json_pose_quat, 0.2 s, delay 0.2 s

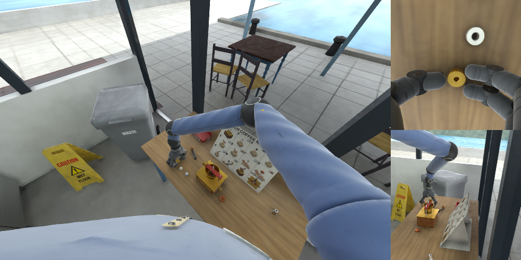R 556 285 8, 0 1 -100, -87 49 1, 24, tips 0 -25 158, 15 21 159, -15 22 160. Camera 131 22 956, 61 18 -77, 29 -96 0
{"arm": {"position": [0.556, 0.285, 0.008], "rotation": [0.001, -0.507, 0.862, 0.005], "gripper": 0.024, "thumb": [0.000, -0.025, 0.158], "index": [0.015, 0.021, 0.159], "middle": [-0.015, 0.022, 0.160]}}

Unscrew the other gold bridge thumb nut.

{"arm": {"position": [0.555, 0.276, 0.066], "rotation": [-0.002, -0.464, 0.886, 0.006], "gripper": 0.026, "thumb": [0.000, -0.026, 0.158], "index": [0.015, 0.024, 0.160], "middle": [-0.015, 0.023, 0.160]}}
